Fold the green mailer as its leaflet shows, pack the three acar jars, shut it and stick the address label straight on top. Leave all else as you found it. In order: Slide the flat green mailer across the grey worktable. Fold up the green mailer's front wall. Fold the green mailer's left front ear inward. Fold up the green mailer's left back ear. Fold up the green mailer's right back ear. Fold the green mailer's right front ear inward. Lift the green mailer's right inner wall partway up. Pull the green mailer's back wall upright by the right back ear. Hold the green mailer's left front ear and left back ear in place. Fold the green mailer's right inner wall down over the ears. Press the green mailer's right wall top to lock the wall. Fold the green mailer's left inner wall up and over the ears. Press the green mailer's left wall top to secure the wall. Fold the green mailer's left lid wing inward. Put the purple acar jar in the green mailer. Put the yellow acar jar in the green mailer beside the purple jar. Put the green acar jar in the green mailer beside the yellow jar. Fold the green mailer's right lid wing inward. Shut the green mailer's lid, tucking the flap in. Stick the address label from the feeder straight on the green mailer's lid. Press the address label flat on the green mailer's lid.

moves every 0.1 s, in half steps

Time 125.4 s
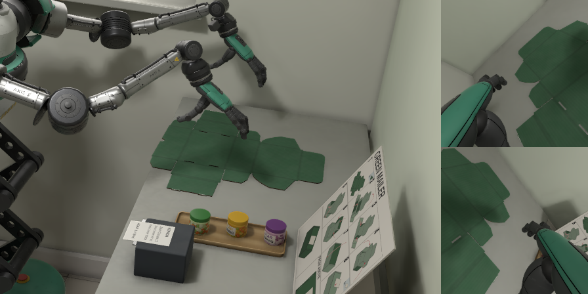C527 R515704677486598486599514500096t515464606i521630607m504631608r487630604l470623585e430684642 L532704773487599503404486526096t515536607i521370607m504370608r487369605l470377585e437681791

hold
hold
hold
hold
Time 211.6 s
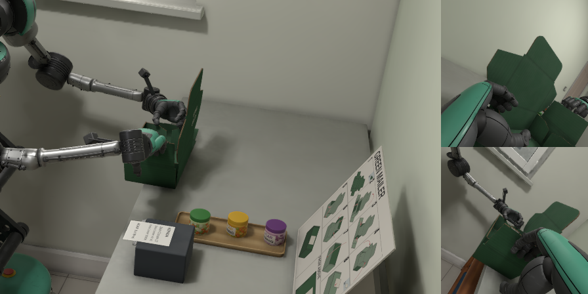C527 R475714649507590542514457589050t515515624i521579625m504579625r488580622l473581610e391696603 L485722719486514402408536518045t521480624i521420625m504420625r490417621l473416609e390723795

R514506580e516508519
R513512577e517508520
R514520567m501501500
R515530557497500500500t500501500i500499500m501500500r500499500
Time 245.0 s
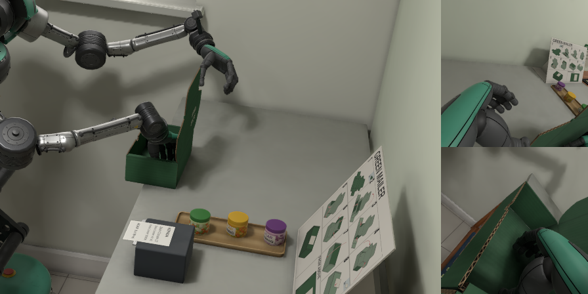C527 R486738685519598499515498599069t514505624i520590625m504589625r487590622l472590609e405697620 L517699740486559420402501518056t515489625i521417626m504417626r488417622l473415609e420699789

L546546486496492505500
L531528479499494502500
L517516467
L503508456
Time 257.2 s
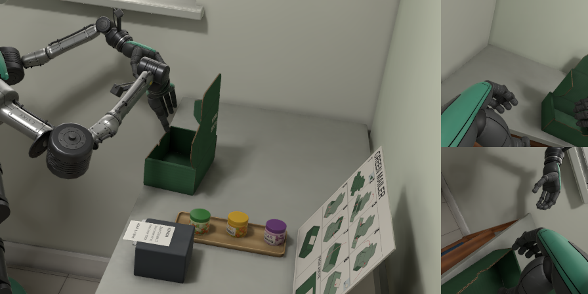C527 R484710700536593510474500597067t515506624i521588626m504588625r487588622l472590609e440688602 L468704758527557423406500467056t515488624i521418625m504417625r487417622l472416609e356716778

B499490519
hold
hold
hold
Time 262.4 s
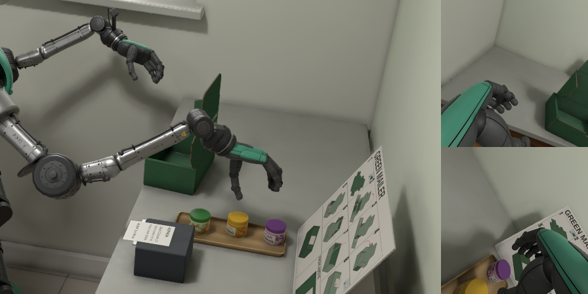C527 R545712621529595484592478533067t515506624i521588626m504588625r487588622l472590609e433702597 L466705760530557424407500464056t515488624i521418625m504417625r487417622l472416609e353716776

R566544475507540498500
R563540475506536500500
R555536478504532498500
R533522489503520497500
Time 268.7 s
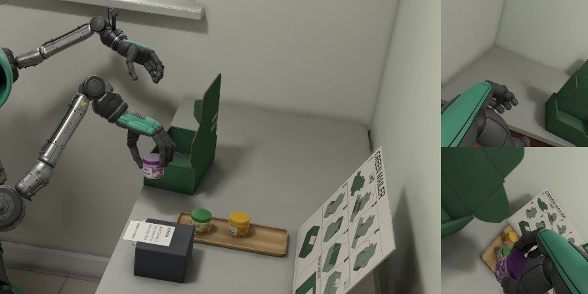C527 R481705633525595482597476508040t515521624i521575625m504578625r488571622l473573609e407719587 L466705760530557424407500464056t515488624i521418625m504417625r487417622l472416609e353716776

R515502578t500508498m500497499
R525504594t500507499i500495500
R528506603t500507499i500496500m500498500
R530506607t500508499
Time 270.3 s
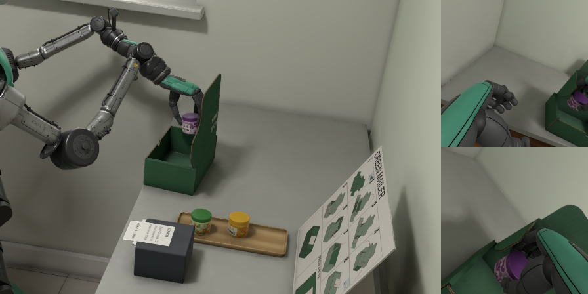C527 R501709704524595482597477507040t515521624i521575625m504577625r488571622l473573609e434709642 L466705760530557424407500464056t515488624i521418625m504417625r487417622l472416609e353716776

R500500497501500498500t500507499i499495500
hold
R500500500t500507499i500496500m500498500
R500504500t500505499i500497499m501499500
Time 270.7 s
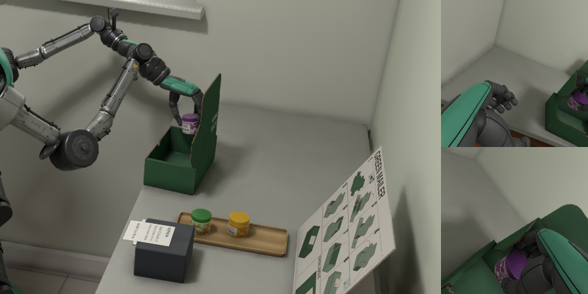C527 R502710704525595482597476507041t515521624i521575626m504577625r488570622l472572609e433709642 L466705760530557424407500464056t515488624i521418625m504417625r487417622l472416609e353716776

R500532497t500504499
R501560496m500499500
R501574496t500506500
R500570497t501510499i500495500m500498500
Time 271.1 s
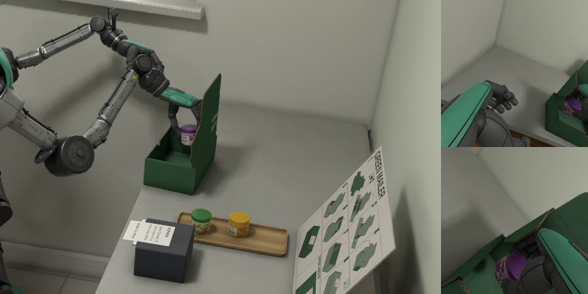C527 R502720703525595482597476507041t515520624i521575625m504577626r488570622l472572609e431713640 L466705760530557424407500464056t515488624i521418625m504417625r487417622l472416609e353716776

R498562499t501511498m500497499e489516482
R500550500t500509498e500506482
R500532500t500507499i500495499e506498484
R500520500t500505499i500496499m500498499e506496487
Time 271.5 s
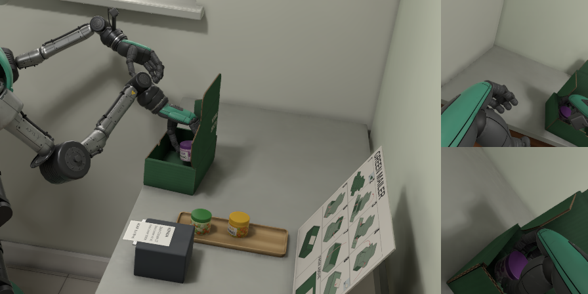C527 R502731703525595482597476507040t515521624i521575626m504577625r488570622l472572609e430715636 L466705760529557423407500464056t515488624i521418625m504417625r487417622l472416609e353716776

R500512500t500504500m500498500
R498510499t500503500i500498500m500499500
R498506499t500501500i500499500
Rt500500499i500501500m500501500r500501500l500501500
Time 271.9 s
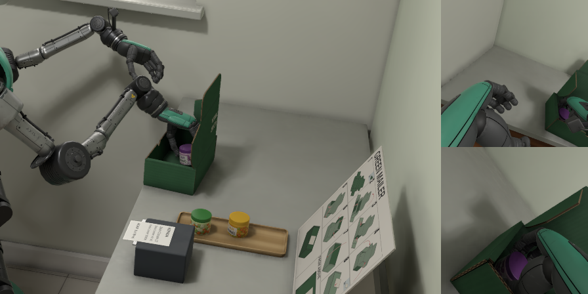C527 R502733703525595482597476507041t515520625i521575626m504577625r488570622l472572609e430715635 L466705760530557424407500464056t515488624i521418625m504417625r487417622l472416609e353716776

Rt500499500i500501500m500502500r500502500l500502500
Rt500499500i500502500m500502500r500503500l500503500
Rt500499500r500502500
Rt500498500i500503500m500502500r500502500l500502500
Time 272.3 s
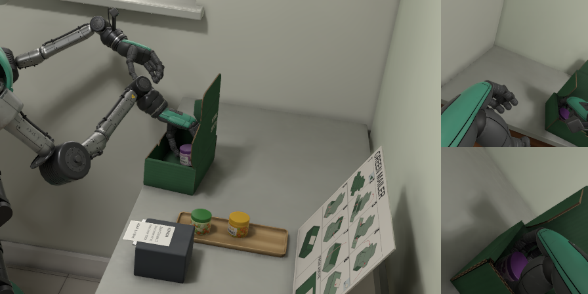C527 R502733703525595482597476507045t515518625i521577626m504579625r487573622l472575609e430715635 L466705760530557424407500464056t515488624i521418625m504417625r487417622l472416609e353716776

Rt500496500i500504500m500503500r500503500l500503500
Ri500503500m500503500
hold
Rt500496500i500502500m500502500r500504500l500504500
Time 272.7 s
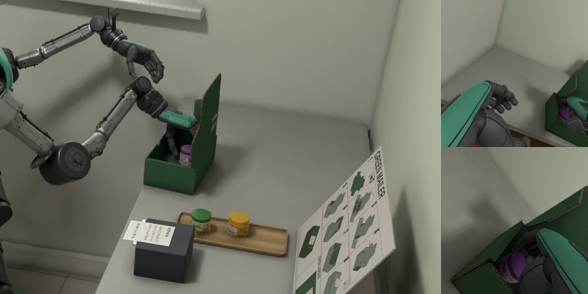C527 R502733703525595482597476507052t515515625i521580626m504583625r487576622l472578609e430715635 L466705760530557424407500464056t515488624i521418625m504417625r487417622l472416609e353716776

Rt500496500i500503500m500503500r500508500l501505500
Rm500501500
Rm500499500l500503500
Rr500501500l499503500
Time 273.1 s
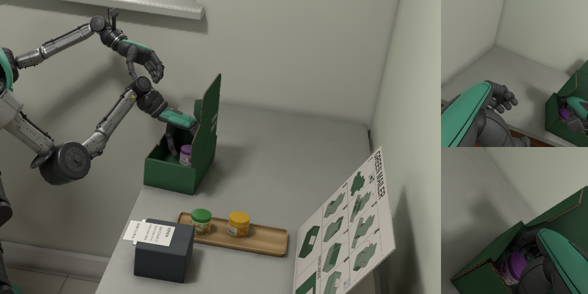C527 R502733703525595482597476507057t515511625i521583626m504583625r487583622l472584609e430715635 L466705760530557424407500464056t515488624i521418625m504417625r487417622l472416609e353716776

hold
hold
R500460500t500499500r500501500l500501500
R500424500t500498500i500502500m500502500r500502500
R500412500l500501500
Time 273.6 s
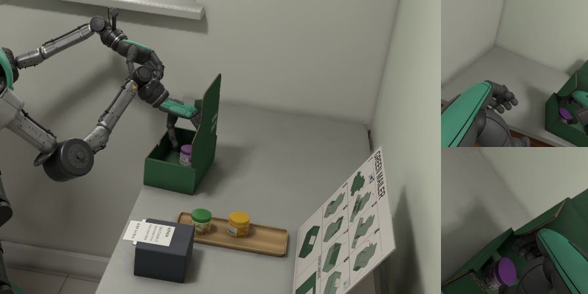C527 R502723703525595482597476507060t515510625i521584626m504584625r487585622l472586609e431713636 L466705760530557424407500464056t515488624i521418625m504417625r487417622l472416609e353716776

R496430499m500501500l500502500
R480456486
R464478472t500499500e499506473
R460492458
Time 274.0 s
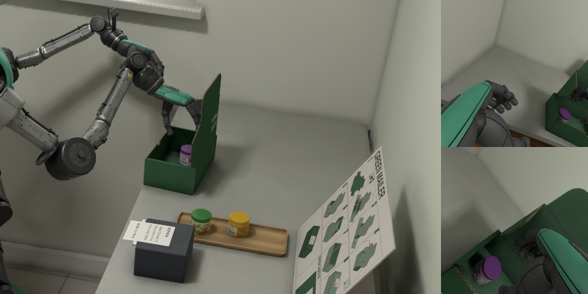C527 R497715699525595482597476507061t515509625i521585626m504585625r487585622l472588609e433712635 L466705760529557423407500464056t515488624i521418625m504417625r487417622l472416609e353716776

R466492450
R470494430m500501500
R473492411t500499500i500501500r500501500l500501500
R474492397
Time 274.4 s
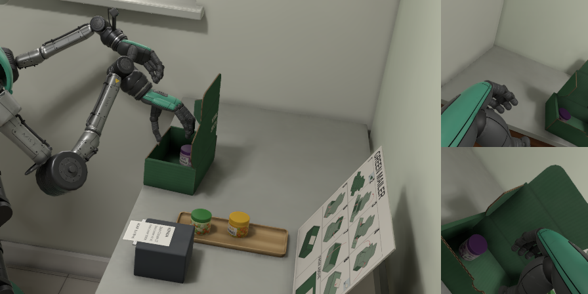C527 R491714684525595482597476507062t515508625i521585626m504585625r487586622l472589609e430715623 L466705760529557423407500464056t515488624i521418625m504417625r487417622l472416609e353716776

R474492394t500499500m500501500r500501500
R474490394r500501500
R474490394t500499500i500501500m500501500e469496403
R475490393
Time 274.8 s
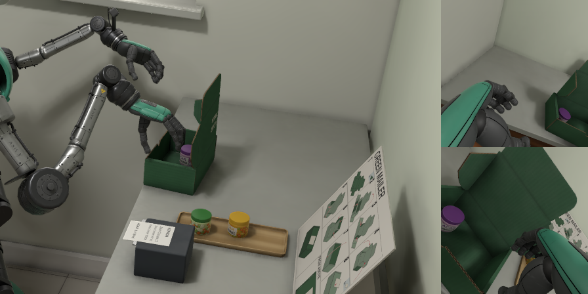C527 R485712662525595482597476507064t515508625i522586626m504586625r487587622l472589609e424717604 L466705760529557423407500464056t515488624i521418625m504417625r487417622l472416609e353716776

R475492393499502502500
R476492401
R479492414t500499500m500501500r500501500
R484494432
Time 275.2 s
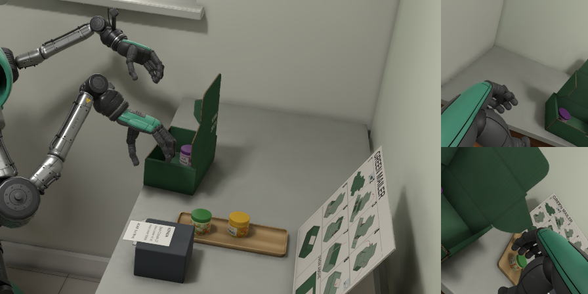C527 R480710643525595482597476507065t515507625i522586626m504587625r487587622l472589609e414714586 L466704760530557423407500464056t515488624i521418625m504417625r487417622l472416609e353716776

R494496445
R505500457
R514502462
R527504468
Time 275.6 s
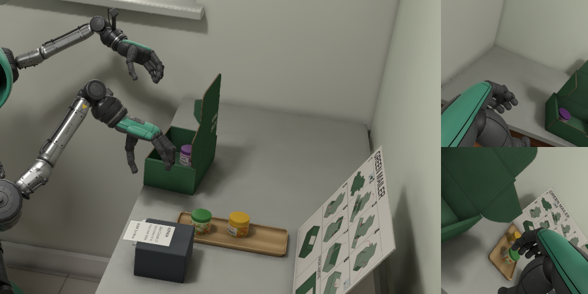C527 R482710635525595482597476507065t515507625i522586626m504587625r487588622l472589609e407712579 L466705760530557423407500464056t515488624i521418625m504417625r487417622l472416609e353716776

R542508472
R566514475
R587518477i499501500l500501500
R600520477
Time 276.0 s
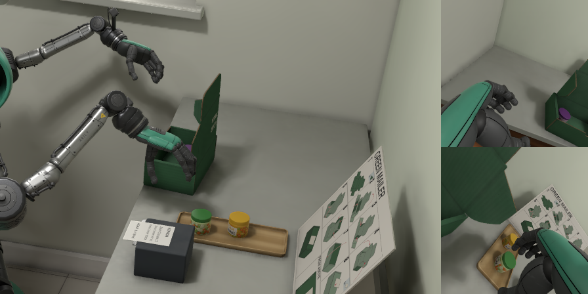C527 R496713629524595482597477507066t515507625i521587626m504587625r487588622l472590609e409711579 L466705760530557424407500464056t515488624i521418625m504417625r487417622l472416609e353716776

R604520476i500501500
R604520476
R603522477
R602522479
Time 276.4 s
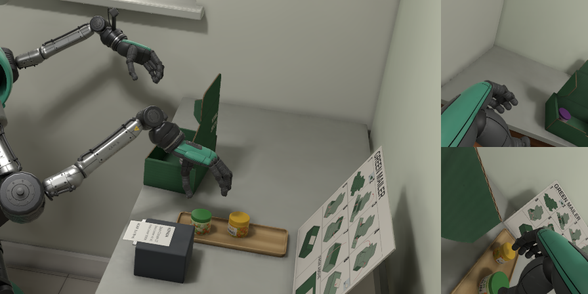C527 R518718624524595482597477507066t515507625i521588626m504587625r487588622l472590609e417709584 L466705760530557424407500464056t515488624i521418625m504417625r487417622l472416609e353716776

R597520478
R586518481
R568514487
R541508492
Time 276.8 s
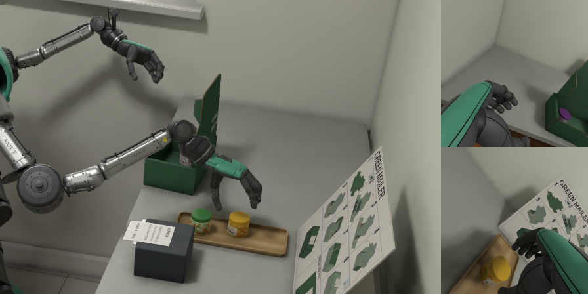C527 R534721620524595482597477506066t515507625i521588626m504587625r487588622l472590609e426707591 L466705760530557424407500464056t515488624i521418625m504417625r487417622l472416609e353716776

hold
hold
hold
hold
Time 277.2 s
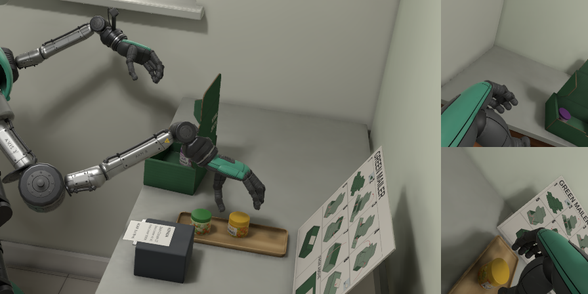C527 R535721620525595482597476507066t515507625i521588626m504587625r487588622l472590609e426707592 L466705760530557424407500464056t515488624i521418625m504417625r487417622l472416609e353716776

R504524501t500501500i500498500m500499500r500499500l500499500
R508548499t500503500i500499500r500498500l500498500
R506558500t500501500i500499500m500498500
R501548498t500504500i500498500
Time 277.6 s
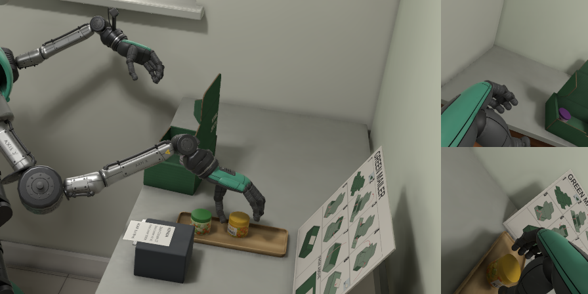C527 R536730620525595482597476507063t515508625i521586626m504586625r487586622l472588609e425709593 L466705760530557424407500464056t515488624i521418625m504417625r487417622l472416609e353716776

R499528502t501510500i500495500m500497500
Rt500501500i500499500m500499500
Rt500496500
Rt500498500i500499500m500498500r500497500l500497500
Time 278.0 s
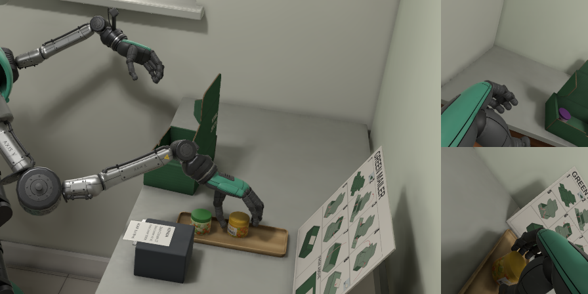C527 R536732620525595482597476507059t515510625i521584626m504584625r487586622l472588609e424710593 L466705760530557424407500464056t515488624i521418625m504417625r487417622l472416609e353716776

hold
Rt500502500m500498500
Ri500499500l500499500
Rt500502500i500498500m500497500r500497500l500496500
Rt500501500i500499500m500499500r500496500
Rt500507499i500496499m500498499
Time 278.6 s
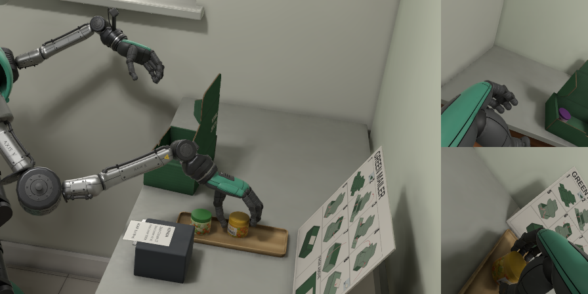C527 R536732620525595482597476507053t515513625i521581626m504581625r487580622l473581609e424710593 L466705760530557424407500464056t515488624i521418625m504417625r487417622l472416609e353716776

Rt500500499i500499500m500499500
Rt500506500i500496500m500497500
Rt500499500i500499500m500499500
Rt500501500i500498500m500498500r500497500l500497500
Rt500502500m500499500
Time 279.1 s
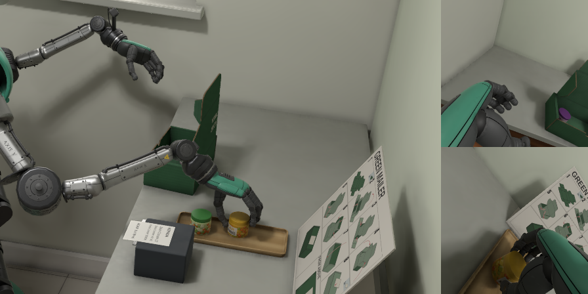C527 R536732620525595482597476507047t515516624i521578625m504578625r487578622l473580609e424710593 L466705760530557424407500464056t515488624i521418625m504417625r487417622l472416609e353716776

Rt500509499i500495500m500498500r500497500
Rt501516498i500492499m500496499r500496500l500496500
Rt501516497i500491499
Rt501516497i499490498m500493499r500497500l500496500
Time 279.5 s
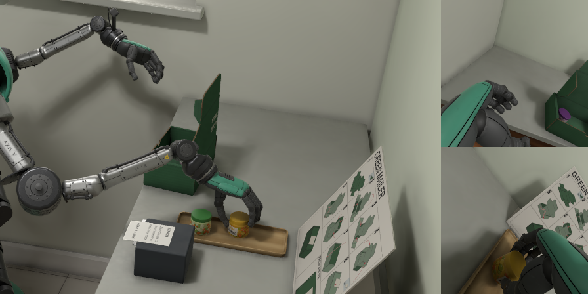C527 R536732620525595482597476507042t515520624i521576625m504578625r487574622l473576609e424710593 L466705760530557424407500464056t515488624i521418625m504417625r487417622l472416609e353716776

Rr500497500l500497500
hold
Rt501516497
hold
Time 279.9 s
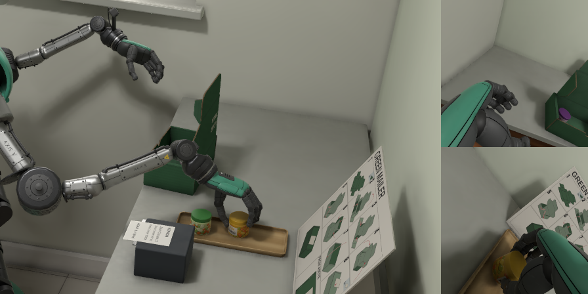C527 R536732620525595482597476507041t515520624i521575625m504576625r487571622l473573609e424710593 L466705760530557424407500464056t515488624i521418625m504417625r487417622l472416609e353716776

hold
R501464498e509484492
R501430498
R500416500
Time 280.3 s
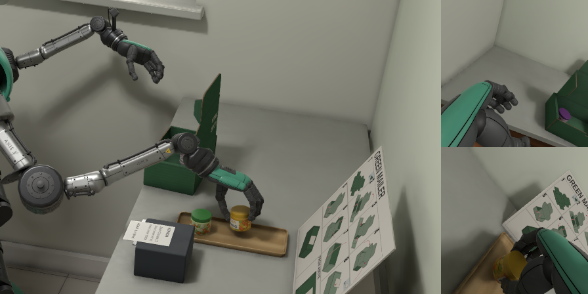C527 R536726620525595482597476507040t515520624i521575625m504575625r487571622l473573609e426707592 L466705760529557424407500464056t515488624i521418625m504417625r487417622l472416609e353716776

R490432502
R455452509
R415468520
R391476523
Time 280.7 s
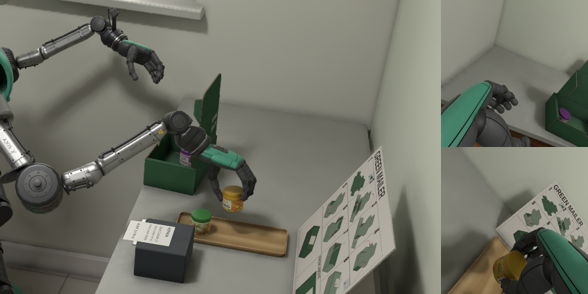C527 R528715622525595482597476507040t515520624i521575625m504575625r487571622l473573609e424706588 L466705760529557423407500464056t515488624i521418625m504417625r487417622l472416609e353716776

R387476525
R387476525
R389478526
R393478525
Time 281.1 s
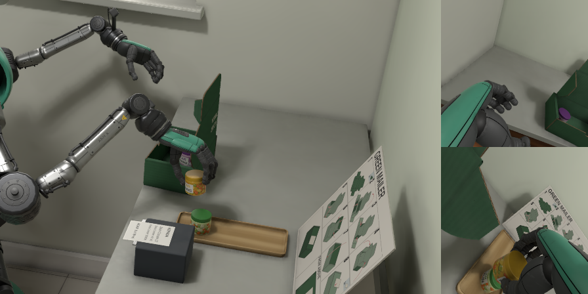C527 R505710627526595482597475507040t515520624i521575625m504575625r487571622l473573609e414709581 L466705760529557423407500464056t515488624i521418625m504417625r487417622l472416609e353716776

R398478524
R413482523t500516497i500491499
R428486520
R448490521
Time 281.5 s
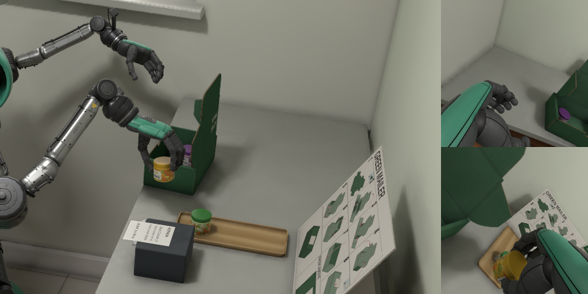C527 R486707632525595482597475507040t515520624i521575625m504576625r487571622l473573609e409710578 L466705760530557423407500464056t515488624i521418625m504417625r487417622l472416609e353716776

R464492524
R479494534
R488498548
R502502569
